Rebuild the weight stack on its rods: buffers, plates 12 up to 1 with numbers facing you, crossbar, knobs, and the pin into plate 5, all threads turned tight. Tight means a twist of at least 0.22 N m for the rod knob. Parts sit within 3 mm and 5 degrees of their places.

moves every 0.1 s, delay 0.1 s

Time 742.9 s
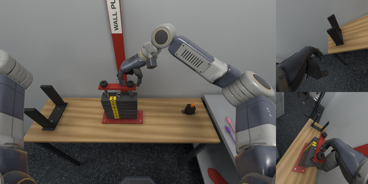C548 R491591345500600500401500517047t515515624i524577625m507577625r490540566l479539559e582566310 L363612274499600500545500411044t515483625i523423626m506423625r490460566l479461560e414548308 E500548

R501499499t500512500i500489500m500488500
R501499499500501500500t500511500i500489500m500488500
R501499499500502500500t500510500i500490500
R502500499500504500500t500504499i499499500m499497499
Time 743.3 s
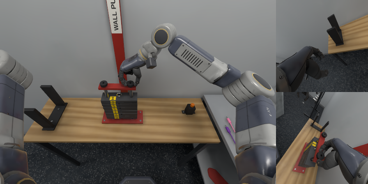C548 R491591345500600500402500518027t515525625i524567626m507567626r490540566l479539559e582566310 L363612274499600500545500411044t515483625i523423626m506423625r490460566l479461560e414548308 E500548

R502500499500507500500t502519494i498493498m499491496r500501498l500500498
R502500499500512500500t504532487i498486495m499484493r500500497
R502500499500520500500t504534486i498484494m499482492r500500497l501500497
R501499500500530500500t505535485i497481494m499479491r500500497e508485497
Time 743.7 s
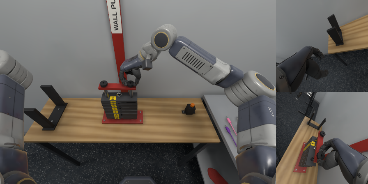C548 R491591345500600499407500537023t513528624i524566625m507568626r490540563l479539557e584565309 L363612274499600500545500411044t515483625i523423626m506423625r490460566l479461560e414548308 E500548

R502499500500538500500t507535485i497482494m499478491r500500497l501501498
R502499500501543500500t509535485r500500497l500500498
R503499501500544500500t511535485m498477490r500500497l500500498
R503499501500544500500e478474507
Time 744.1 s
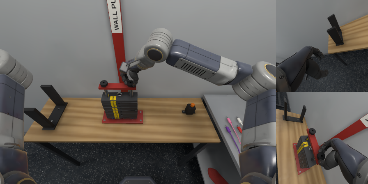C548 R491591345499600500444500583022t507528623i525563625m509568626r490540560l479540554e583556310 L363612274499600500545500411044t515483625i523423626m506423625r490460566l479461560e414548308 E500548

R504499501500545499500t516535484i496485494r500501497l500501498
R505499500500536499500
R506499500501519499500t521536484m496475489l500501498
L503498499500500500500
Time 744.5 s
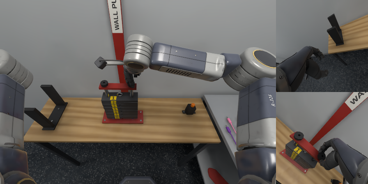C548 R491591345499600500486499599021t504529623i524562624m509569626r490541557l478541552e575549312 L364612274499600500545500411044t515483625i523423626m506423625r490460566l479461560e415548308 E500548

Rt523536484i497487495r500501499l500501499
hold
R507499500499501499500t513519495i498493498m497486495
R506499500499499499500t499500500i499500500m500499500r500499501l500499500
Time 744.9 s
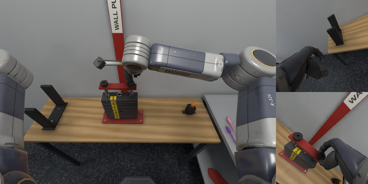C548 R491591345499600501487499599022t506529623i525562625m509569626r490542556l478542551e574549312 L364612274500600500545500411044t515483625i523423626m506423625r490460566l479461560e415548308 E500548

R507499500500496499500t499499500i500501500m500501500
R507499500500492499500t499498500i500502500m500502500
R506500500499485499500t500497499i499503499m500503499e515504496
R505500500499476500500t502491500i499507500m500506499r500500502l501500501e519508494
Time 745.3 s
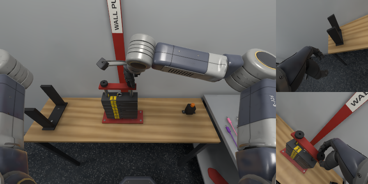C548 R491590345499600500475499597027t505526623i526566625m509572626r490541557l478541551e576550312 L364612274500600500545500411044t515483625i523423626m506423625r490460566l479461560e415548308 E500548

R504500500500467500500t506492501i499509500m499505499r500500504l501499503e522516493
R502500500500459500500t507496501i499508500m498500500e518522494
R501499499500462500500t506499501i499504500r499501504l500499505
R501499499501479501500t504500501i499500501r499500504
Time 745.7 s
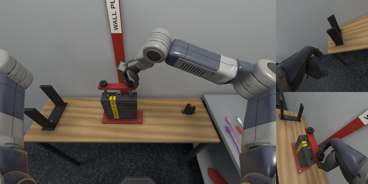C548 R491591345500600500426500567042t512519624i524576625m507575626r490541561l479539555e585558309 L363612274499600500545500411044t515483625i523423626m506423625r490460566l479461560e413548308 E500548

R500499499i500498500r500500503l500500504
Rt502501500i500498500m499499500r500500502
R501499499500500500500r500500502
hold
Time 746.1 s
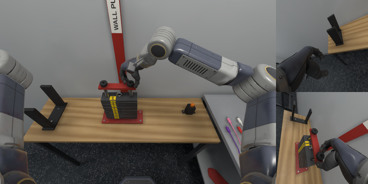C548 R491590345499600500422499563039t515520624i524574625m506574626r490541566l478539559e586559309 L363612274499600500545500411044t515483625i523423626m506423625r490460566l479461560e414548308 E500548

L501499499
Rt500507500i500493500m500493500
R501500498500501500500t500512500i500488500m500487500
Rt500511500i500488500
R501500498500501500500t501505498i499498499m500497498
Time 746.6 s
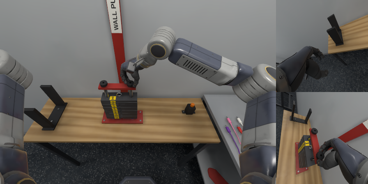C548 R491590345499600500423499563026t514526625i524567626m506567627r490541566l478539559e586559308 L363612273499600500545500411044t515483625i523423626m506423625r490460566l479461560e414548308 E500548

R501500498499502500500t502520493i498492496m500492494r500500497l501500498
R501500498500503500500t504533486i497486494m499485492
R501499498500506500500t505534485i498483494m499483492r500500497l501501497
R501498499500511500500t506535485i498482494m499482492r500500497
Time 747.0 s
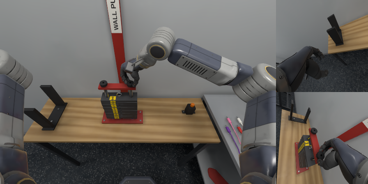C548 R491591345499600500425500566024t513528623i523567625m506567625r490541563l479539557e585559309 L363612273499600500545500411044t515483625i523423626m506423625r490460566l479461560e413548308 E500548

R501498499500519500500t507534486l500500498e494486502
R501499499500532500500r500500497l500500498
R501499499501535500500t511534485m500481492l500500498
R502498500501521500500t516534486r500501497l500501498
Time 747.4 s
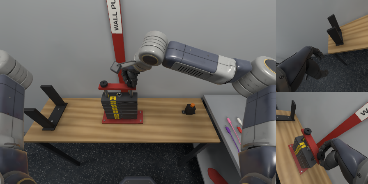C548 R491591345499600500458500591022t504529623i525564624m507569625r490541560l479540554e581553311 L363612274499600500545500411044t515483625i523423626m506423625r490460566l479461560e414548308 E500548

Rt519534485i496486495m498479491l500501498
R504498501500502500500
Rt517535485m498478491r500501498l500501498
Rt511522493i498492497m500486495r500501499l500500499
Rt502504499i500498499m500497499r500500501l500500501
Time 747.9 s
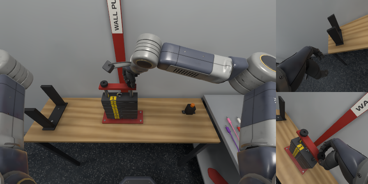C548 R491591345499600500462499593023t509529623i524564624m507569626r490542557l478542551e580552311 L363612274500600500545500411044t515483625i523423626m506423625r490460566l479461560e414548308 E500548

Rt499499500i501501500m500501500
R505499501500502500500t499498500i500502500m500502500
Rt500497500i500503500m500503500
Rt501493500i499506500m500505500r500499501l500499501
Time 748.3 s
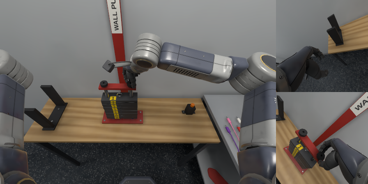C548 R491591345499600501464499593028t508526623i525567625m507571626r490542558l478541553e580552311 L363612274499600500545500411044t515483625i523423626m506423625r490460566l479461560e414548308 E500548

Rt504491500i499510500m499507499r500499504
Rt505493501i499510501m499503500r500499504l501498503
Rt504497501i499504501r500500504l501499503
Ri499499500m500499500r500500504l501499503
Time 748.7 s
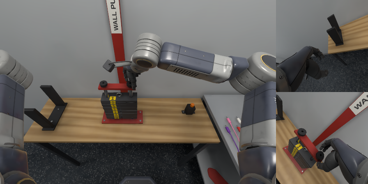C548 R491591345499600500464499593046t513517624i524579626m506577626r490540563l478539556e579552311 L363612274499600500545500411044t515483625i523423626m506423625r490460566l479461560e414548308 E500548

R500495499t502500500r500500502l501499503
R501486499i500499500r500500502l500500502e499491499
R505482499500499500500l500500502
R514488500500497500500
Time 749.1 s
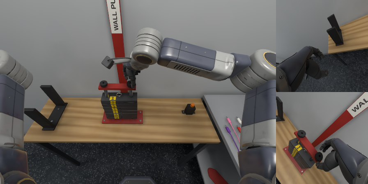C548 R492586345499600500464499593044t515517624i524576625m506576625r490540566l479539559e580549310 L363612274500600500545500411044t515483625i523423626m506423625r490460566l479461560e414548308 E500548

R525499501500495500500
R536513502500493500500e536515484
R544523504500491500500e542522478
R547527504500490500500e543528473
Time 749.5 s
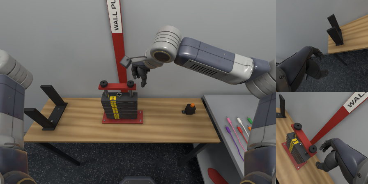C548 R506591347500600500454500589044t515517624i524576625m506576625r490541566l479539559e594555303 L363612274500600500545500411044t515483625i523423626m506423625r490460566l479461560e414548308 E500548

R547527503500490500500e540530469
R547526503500490500500e535529467
R547526504500490500500e530527466
R546527504500490500500e524526467
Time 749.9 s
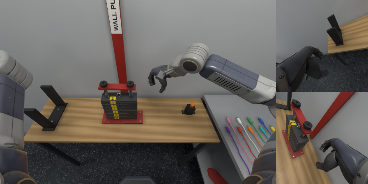C548 R527603349499600500441499581044t515517624i524576625m506576625r490541566l479539559e610568289 L363612274499600500545500411044t515483625i523423626m506423625r490460566l479461560e413548308 E500548

R546527504500490500500e518525469
R547526504500490499500e514523471
R547527504500490499500e510521474
R547527504500490500500e507520477
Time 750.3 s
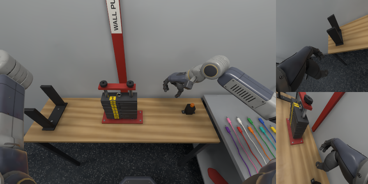C548 R545614350499600500431500572044t515517624i524576625m506576625r490541566l479539559e616576278 L363612274499600500545500411044t515483625i523423626m506423625r490460566l479461560e413548308 E500548

R547526504500490500500e504518481
R546526504500490499500e501516486
R545526504500490499500e499513491
R545525504500490500500e498511495
